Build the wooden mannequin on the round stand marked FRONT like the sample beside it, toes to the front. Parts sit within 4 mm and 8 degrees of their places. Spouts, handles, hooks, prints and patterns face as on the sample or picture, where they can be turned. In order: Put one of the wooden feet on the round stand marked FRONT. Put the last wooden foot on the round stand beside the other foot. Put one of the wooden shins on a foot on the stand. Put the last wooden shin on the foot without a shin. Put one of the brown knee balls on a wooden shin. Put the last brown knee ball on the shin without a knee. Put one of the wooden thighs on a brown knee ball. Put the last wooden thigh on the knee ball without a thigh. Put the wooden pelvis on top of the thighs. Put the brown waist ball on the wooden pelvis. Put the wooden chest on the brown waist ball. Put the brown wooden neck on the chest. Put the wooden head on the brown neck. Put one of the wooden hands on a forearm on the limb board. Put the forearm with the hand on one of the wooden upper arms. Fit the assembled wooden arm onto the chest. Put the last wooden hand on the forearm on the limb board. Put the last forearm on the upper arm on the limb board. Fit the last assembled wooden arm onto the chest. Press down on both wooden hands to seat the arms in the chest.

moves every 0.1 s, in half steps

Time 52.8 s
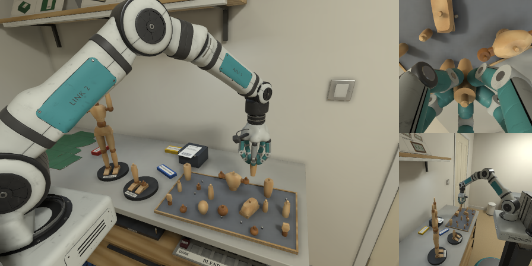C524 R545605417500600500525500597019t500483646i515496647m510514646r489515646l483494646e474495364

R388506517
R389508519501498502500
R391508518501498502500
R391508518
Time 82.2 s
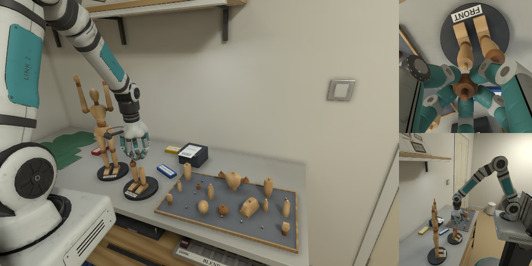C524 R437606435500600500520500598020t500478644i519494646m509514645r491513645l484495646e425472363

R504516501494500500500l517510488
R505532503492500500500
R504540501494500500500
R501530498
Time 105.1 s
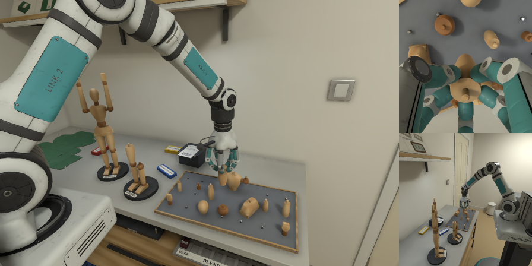C524 R517607412501600500524499597027t500478646i521493646m513517646r488517646l480493646e459481359

R395474525t500511494i483504491m490487491r510486491l517506491
R396474529500498500500t500513493i482505490m488486490r511484489l519507489
R398474530500496500500i481505489m488485489l520507488
R398474529t500514493r512483489
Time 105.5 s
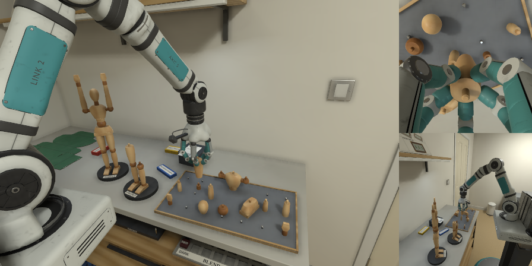C524 R498603417501600500523500597027t500478646i521493646m513517646r488517646l480493646e447474358

R398474529t500512494i482505491m489486491r510485490l518506490
R398474529501498502500t500511494i485504492m490488492r509487491l516506491
R398476530t500512494i483505491m489486491r510485490l518506490
R398476530501498502500t500514493i480505489m488485489r512483489l520507488
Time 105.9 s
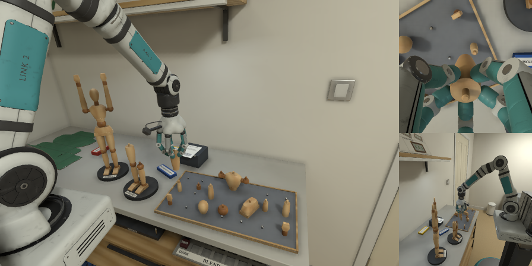C524 R473597424501600500522500598027t500478646i521493646m513517646r488517646l480493646e436470355

R398474529
R398474529501498502500
R400474528
R404476527
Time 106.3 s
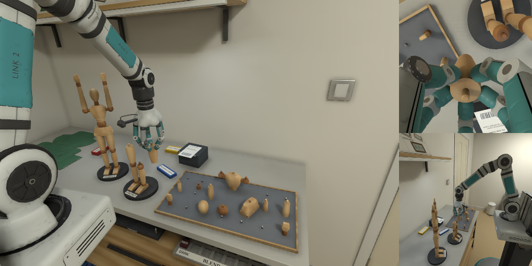C524 R451592431501600500520500598027t500478646i521493646m513517646r488517646l480493646e428468353

R411478525
R429482520
R452486513501498502500
R474490505t500512494i483504491m490487492r510486491l517506491
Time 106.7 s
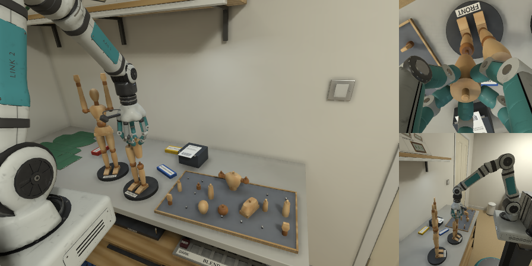C524 R437589435500600500520500598027t500478646i521493646m513517646r488517646l480493646e423467353

R492496500t500509495i486503493m492490494r508488493l514505493
hold
hold
hold
hold
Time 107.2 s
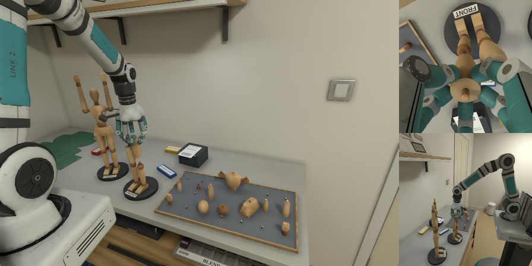C524 R436589435500600500520500598027t500477646i521493646m513517646r488517646l480493646e423467353

hold
R505498496
hold
hold
hold
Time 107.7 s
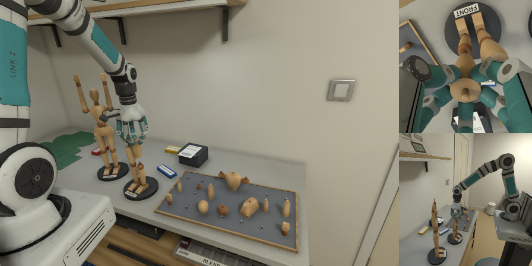C524 R437589435500600500520500598027t500477646i521493646m513517646r488517646l480493646e423467353

R501506498
R503516497
R503522497
R503520497
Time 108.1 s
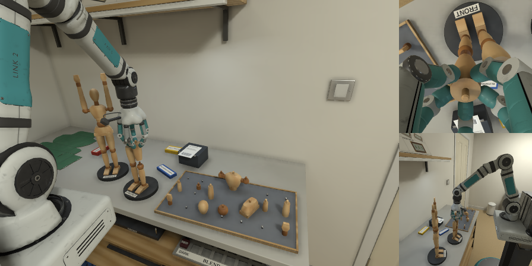C524 R437593435500600500520500598027t500477646i521493646m513517646r488517646l480493646e424468355

R501516498
R501510496
R501508496
R501508498
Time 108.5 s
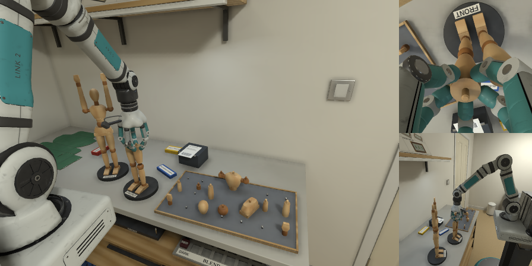C524 R437595435500600500520500598027t500477646i521493646m513517646r488517646l480493646e424469356

R501508498
R501506498
R501506498t500511495i484503492m491488492r509486492l516506491
Rt500513494i482503491m489486491r510485490l518507490
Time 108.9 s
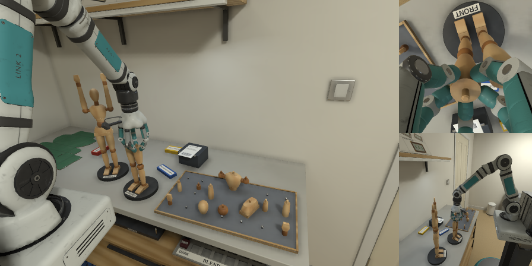C524 R437596435500600500520500598027t500478645i521493646m513517646r488517646l480493646e424469357

Rt500514493i480504489m488485490r511483489l520507488
hold
R501506496t500516492i478505487m487483488r513481487l523508486
R501510496t500517491i476506486m485481486r514479485l524509485
R501516496498500501500t500518490i475506485l525509484
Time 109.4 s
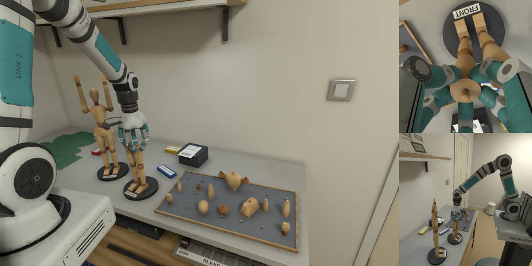C524 R437596435500600500520500598026t500478645i521493645m513517646r488517646l480493646e424469357

R501522496
R500524494
R500520494
Rt500517491i476508486m485480485r515479484
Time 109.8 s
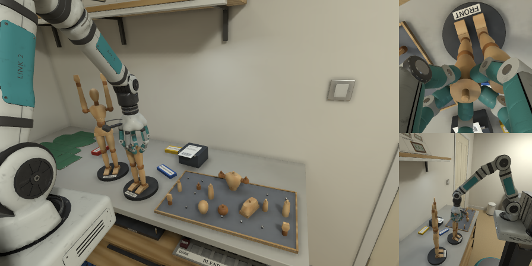C524 R437598435500600500520500598026t500478645i521493645m512517646r488517646l480493646e424469359

hold
hold
R501504496
R501496498
R502494499
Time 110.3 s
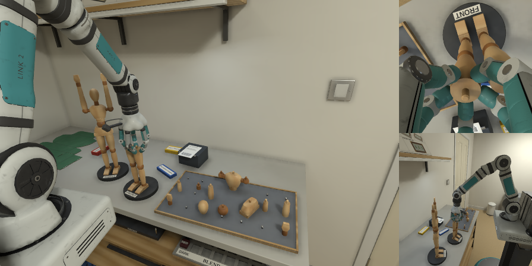C524 R437598435500600499520501598026t500478646i521493646m513517646r488517646l480493646e424470358

Rt500515493i479507488m487483488r513481487l522508487
Rt500516491i477507486m486481486r514480485l524508485
Rt500517490i476508485m485480485r515479484l525509484
Rt500513493i481506489m488484489r512484488l520507488
Rt500505498i493502497m496494497r504494497l507502497
Rt500499500i501500500m500501500r499500500l499500500
hold
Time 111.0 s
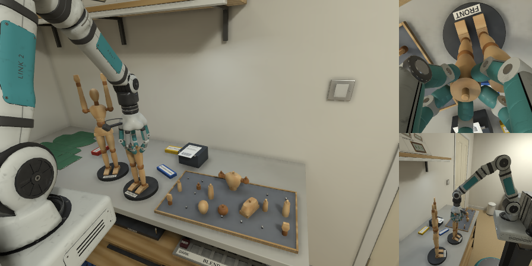C524 R437598435500600499520501598029t500476646i523493646m513518646r487518647l479493647e424469358

Rt500499500m500500499r500500499
Ri500500499m500500499r500500499l500500499
Rt500497500i502499500m502502500r499502500l498499500
Rt500496500i504498500m503503500r498504500l496499500
Rl496499500
Ri502499500m502503500r497503500l496499500
